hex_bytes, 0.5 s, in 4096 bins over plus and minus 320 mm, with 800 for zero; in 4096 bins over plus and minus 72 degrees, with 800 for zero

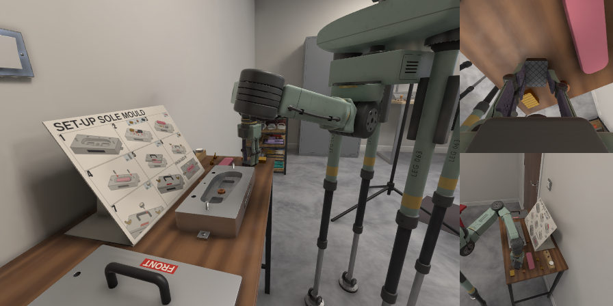R 72 280 817, 0 100 0, -71 0 71, 39. Base. Camera 1109, -1 29 96, 100 4 0

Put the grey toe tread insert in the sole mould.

88D7BF6687FD7FD7A4C05800800800
